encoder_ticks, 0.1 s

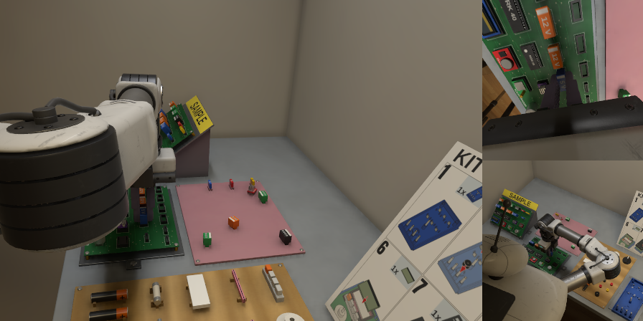R joints 50 99 -91 125 -83 84 -6, 627 87 886, 0 0 -100, 98 -17 0, 12. Torso joints 604. Camera 496 -552 1293, 41 81 -41, 91 -42 7
2616,3178,1014,3466,1107,3003,1983,12,604

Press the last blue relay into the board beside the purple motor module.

2616,3179,1015,3465,1108,3003,1983,22,605
